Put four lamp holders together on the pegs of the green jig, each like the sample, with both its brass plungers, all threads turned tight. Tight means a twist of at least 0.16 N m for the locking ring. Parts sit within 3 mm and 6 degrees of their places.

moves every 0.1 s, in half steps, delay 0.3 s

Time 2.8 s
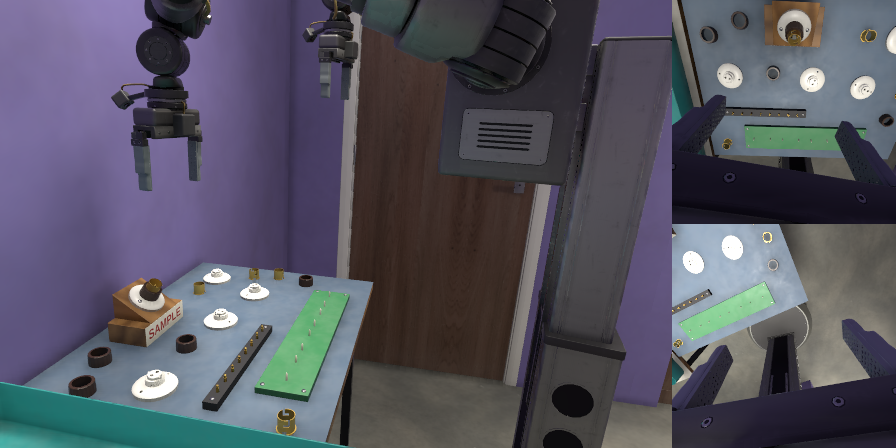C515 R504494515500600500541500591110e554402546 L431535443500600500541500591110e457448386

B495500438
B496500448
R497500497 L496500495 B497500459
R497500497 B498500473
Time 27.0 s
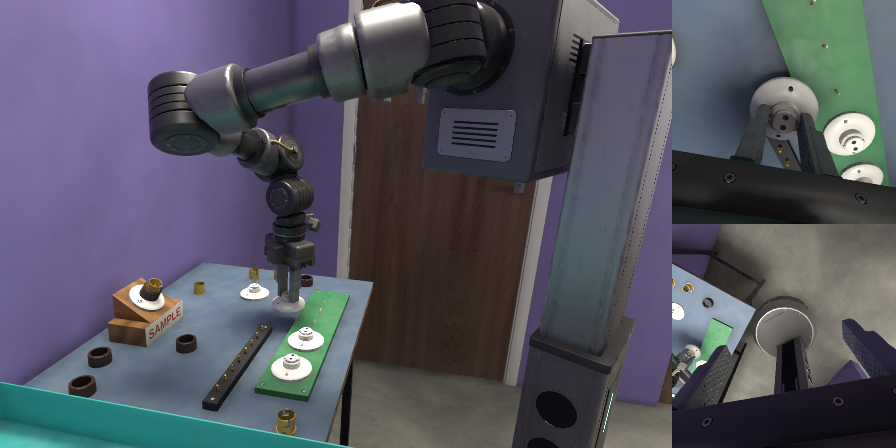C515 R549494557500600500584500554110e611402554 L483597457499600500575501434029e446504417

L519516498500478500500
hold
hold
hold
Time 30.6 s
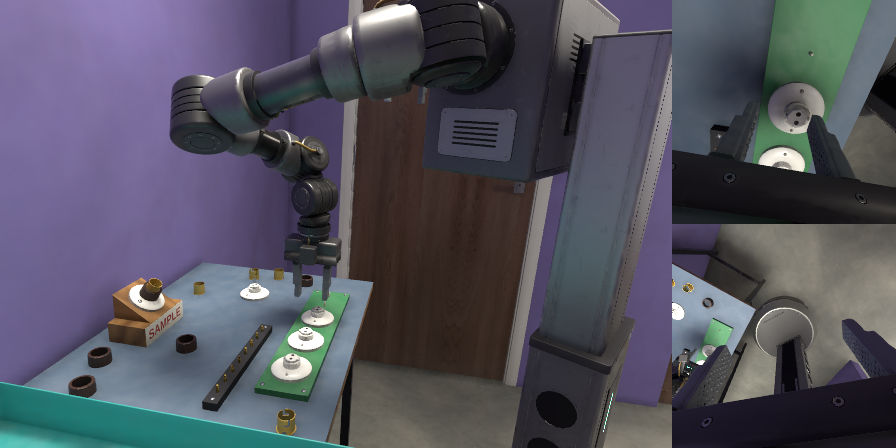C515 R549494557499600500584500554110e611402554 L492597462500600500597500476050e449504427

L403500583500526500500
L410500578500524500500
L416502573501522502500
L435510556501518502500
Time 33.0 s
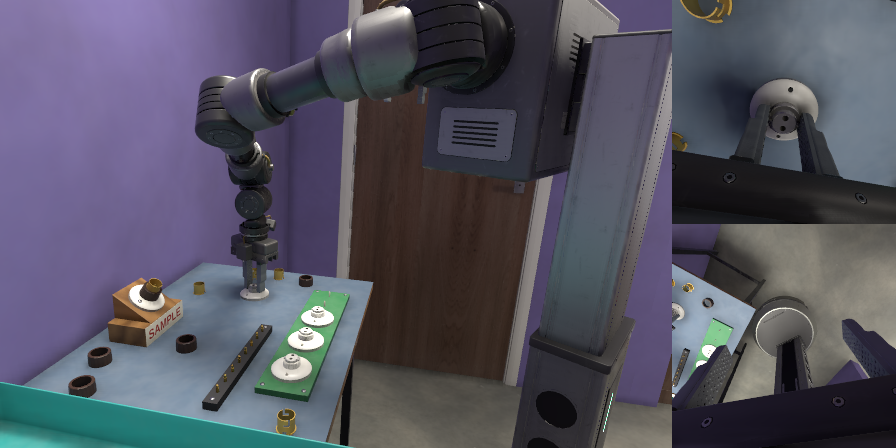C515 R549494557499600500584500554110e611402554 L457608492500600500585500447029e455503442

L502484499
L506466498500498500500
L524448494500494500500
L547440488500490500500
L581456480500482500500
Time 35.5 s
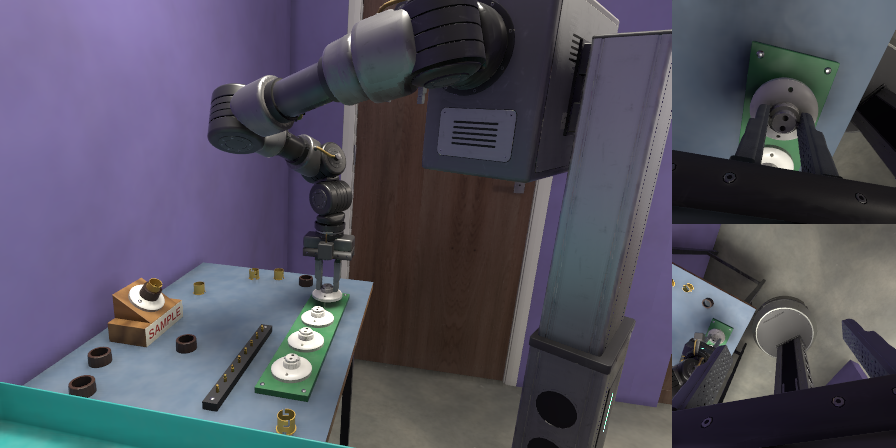C515 R549494557499600500584500554110e611402554 L502602481500600500598500481029e459506447

L502512499
L500510500
hold
L500502500
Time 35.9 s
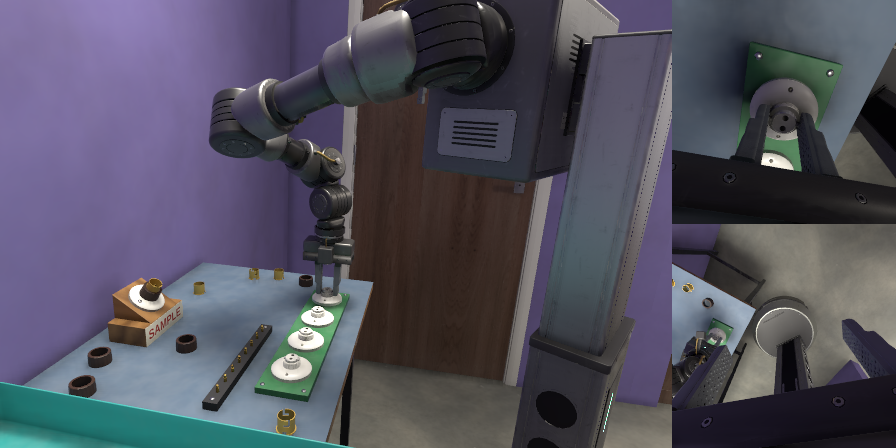C515 R549494557499600500584500554110e611402554 L502604481500600500598500481029e459508447

hold
hold
L500500500
hold
hold
hold
L500500500500500500513
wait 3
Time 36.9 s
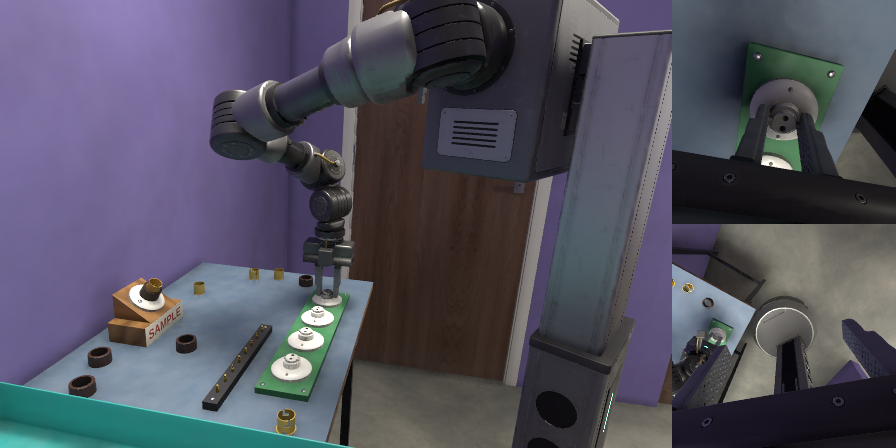C515 R549494557499600500584500554110e611402554 L502605481500600500598500481029e459509447

L500496500
L500486500
L498474496
L494466487
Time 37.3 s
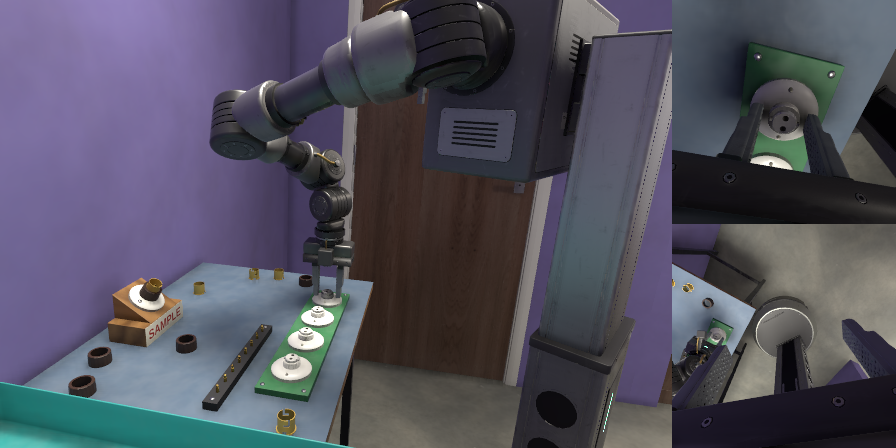C515 R549494557499600500584500554110e611402554 L502605481500600500598500481042e459509447

L488466472500500500480
L476478449
L464492426
L455500406
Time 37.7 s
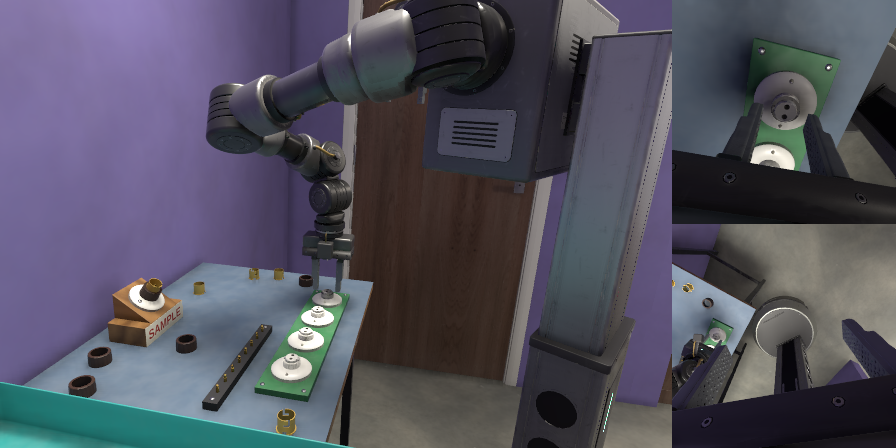C515 R549494557499600500584500554110e611402554 L501600480500600500598500480042e458506446

L450500395e457488395
L449500391
L449500391
L451500391
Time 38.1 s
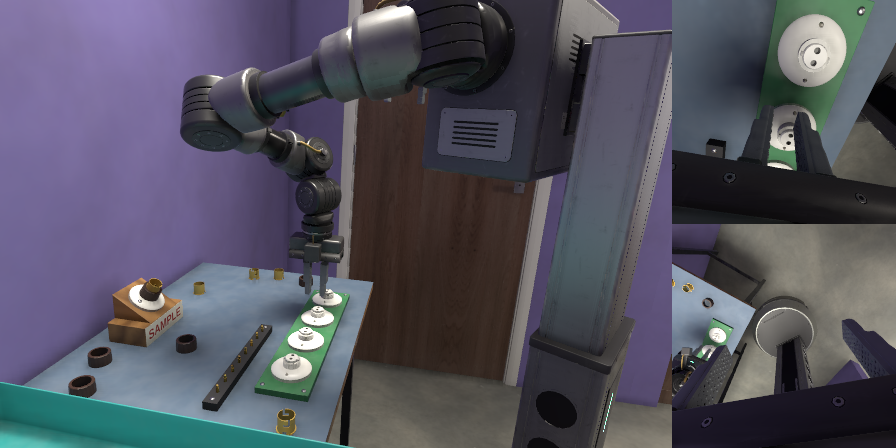C515 R549494557499600500584500554110e611402554 L494598465500600500598500480022e451504434

L451500391
L449500391
L447500392e503472361
L449500393e513468364
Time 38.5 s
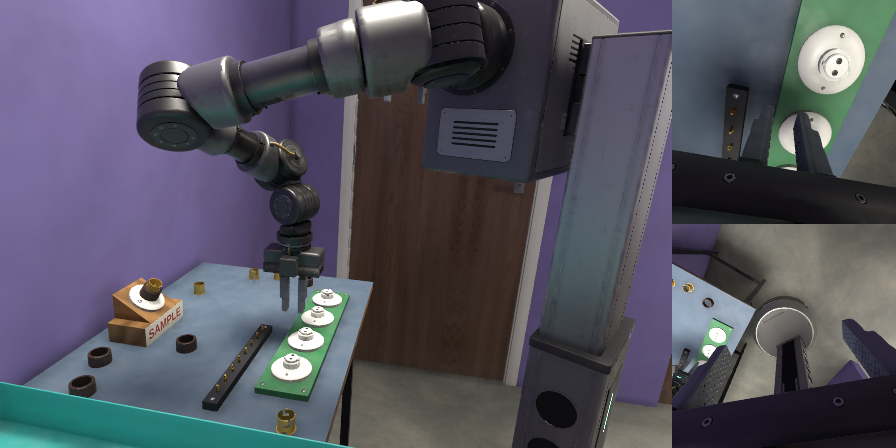C515 R549494557499600500584500554110e611402554 L484598444500600500598500480022e444501409

L449500393e524468363
L449500391e534468368
L450500395
L453502401
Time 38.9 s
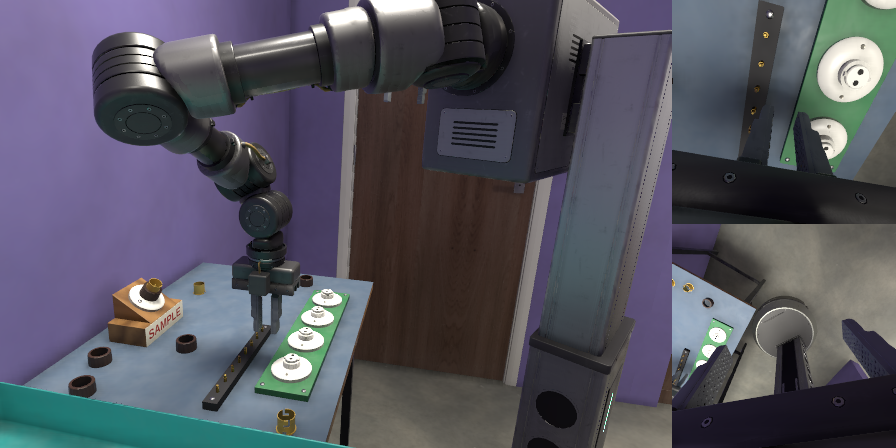C515 R549494557499600500584500554110e611402554 L474598423500600500598500480022e444497382

L459508415
L469516439
L481518462
L492512482
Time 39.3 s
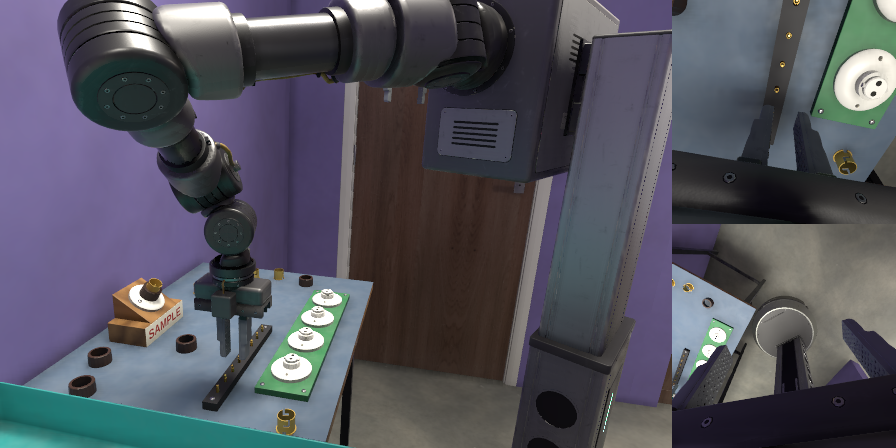C515 R549494557499600500584500554110e611402554 L464599402500600500598500480022e452490358

L498504494
hold
hold
L500502500
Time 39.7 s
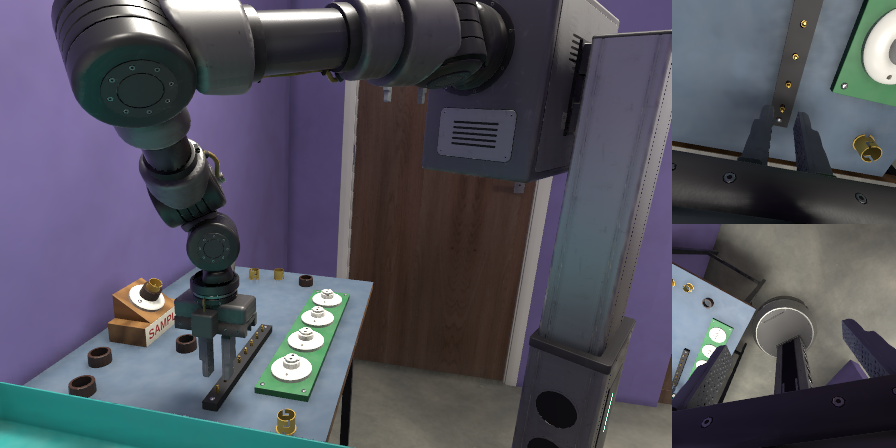C515 R549494557499600500584500554110e611402554 L461601395500600500598500480022e456489350

L499508503
L499516503
L499526503
L500530500
L501522502
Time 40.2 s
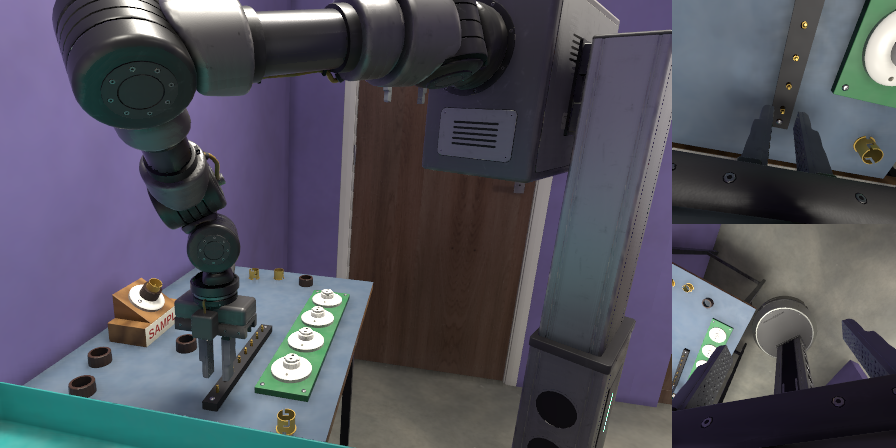C515 R549494557499600500584500554110e611402554 L460602396500600500598500480022e456489351

L500512500500500500478
L500504500
hold
hold
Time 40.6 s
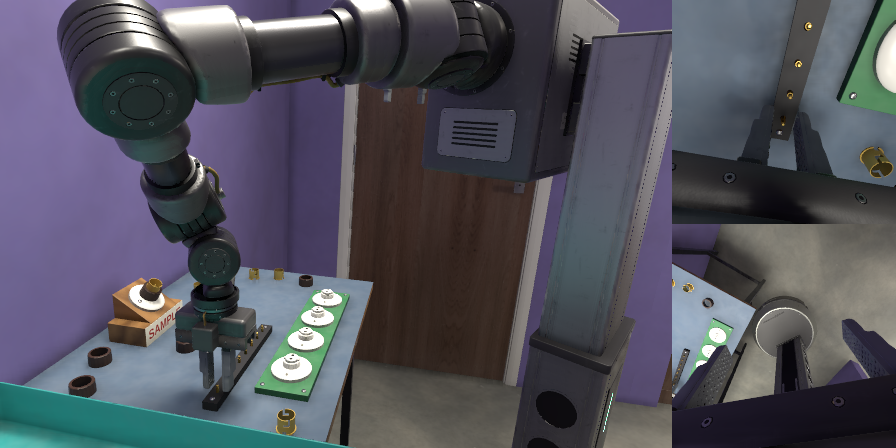C515 R549494557500600500584500554110e611402554 L460607396500600500598500480022e454492353

L500498500
L500488500
L503474501
L508452503
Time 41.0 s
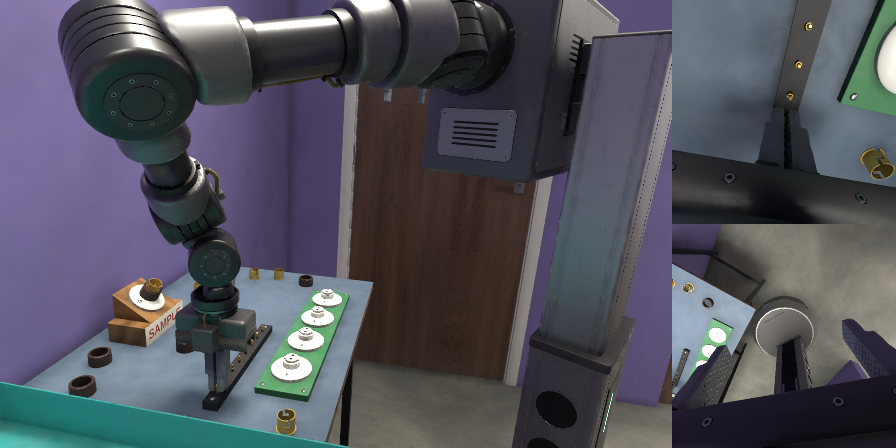C515 R549494557499600500584500554110e611402554 L460608396500600500598500481003e454492353

L517438508
L535444520
L555464531e486496519
L577484543e474514551
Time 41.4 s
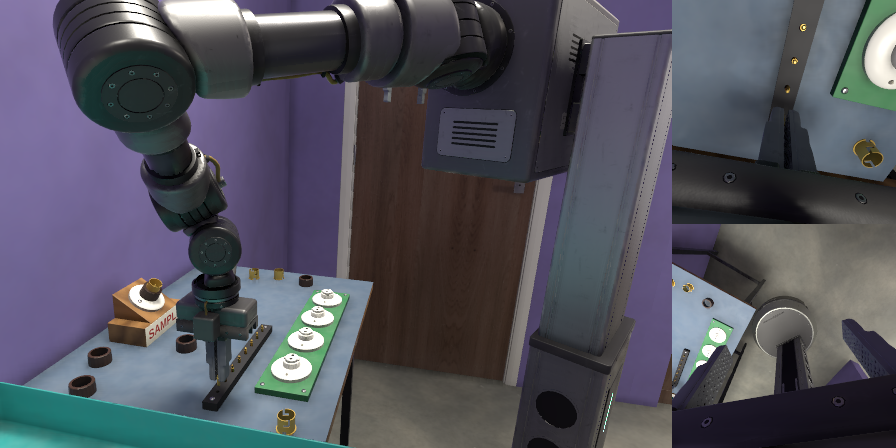C515 R549494557500600500584500554110e611402554 L461601396500600500598500481003e455490351

L587496550e467528569
L589504549e466538582
L577506543
L559512531
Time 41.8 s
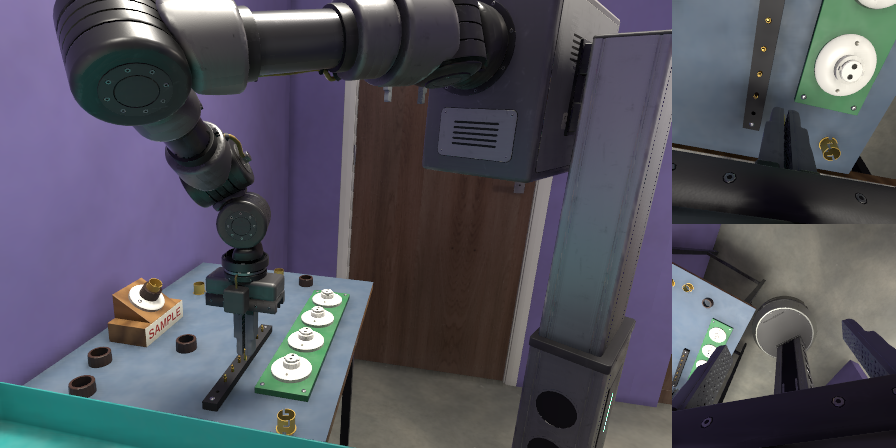C515 R549494557499600500584500554110e611402554 L473595403500600500598500481003e454489354

L538516518
L518514507
hold
hold
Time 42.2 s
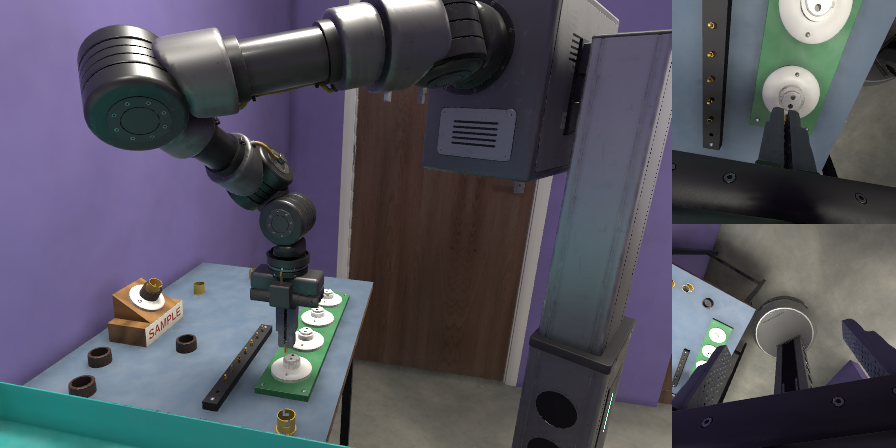C515 R549494557499600500584500554110e611402554 L487596410500600500598500481003e448497369

hold
hold
L498502501
L498504501
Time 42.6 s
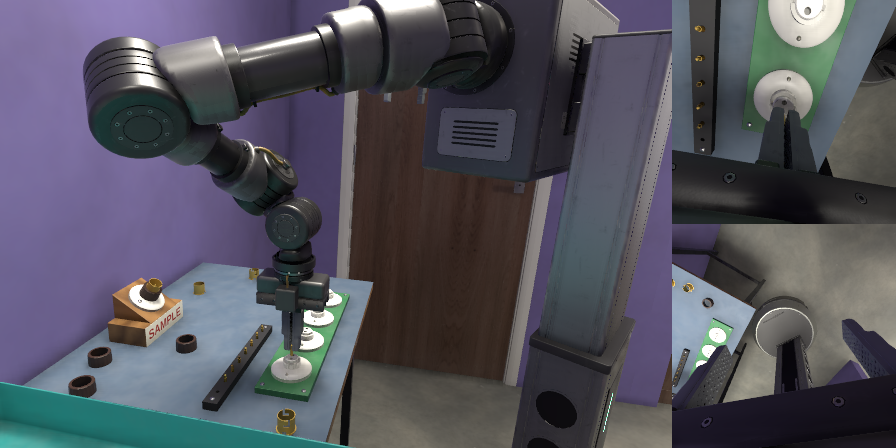C515 R549494557499600500584500554110e611402554 L488598411500600500598500481003e448499372

L498508501
L500510500
L500512500
L500512500
L500512500
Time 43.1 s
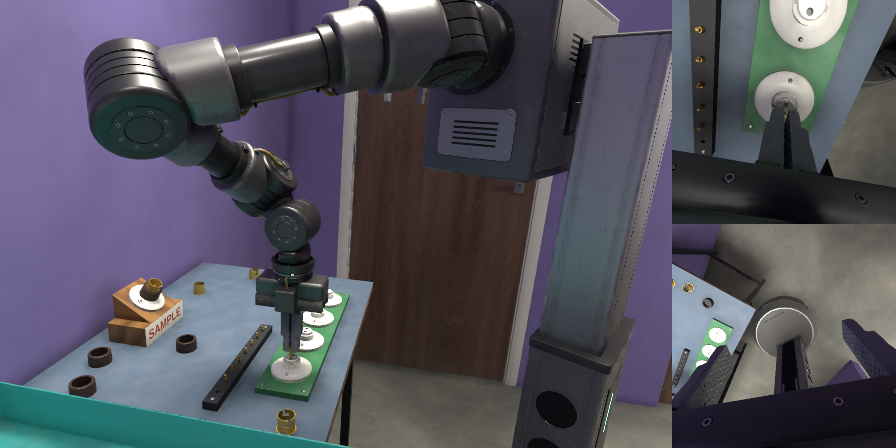C515 R549494557499600500584500554110e611402554 L488599411500600500598500481003e448499372

L500512500
hold
hold
hold
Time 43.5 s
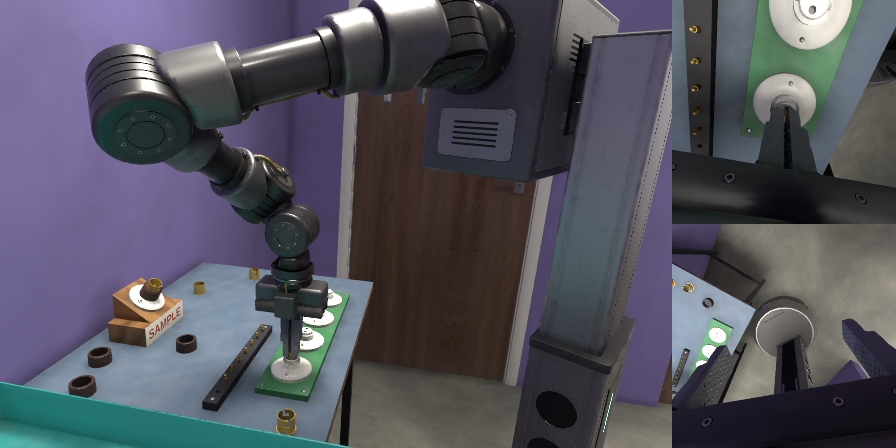C515 R549494557499600500584500554110e611402554 L487601411500600500598500481003e448501372

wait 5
L500500500500500500512
hold
hold
hold
hold
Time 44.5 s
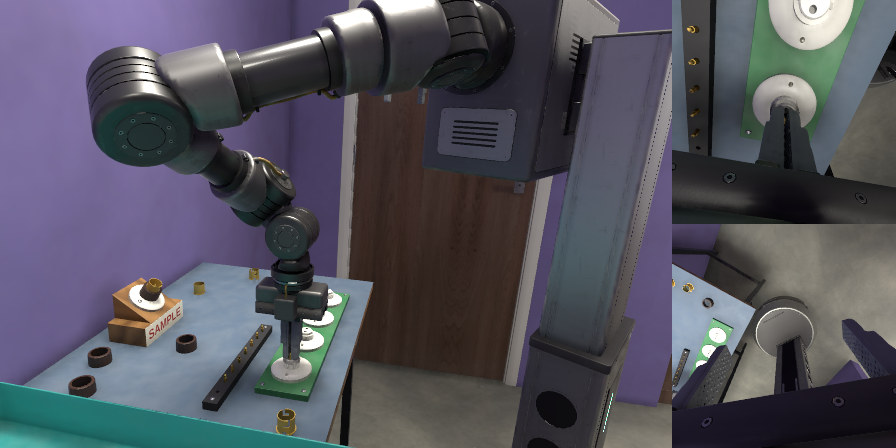C515 R549494557499600500584500554110e611402554 L488602411500600500598500481003e448501372

L500488500
L500474500
L490466498
L474470491500500500507
L446480482
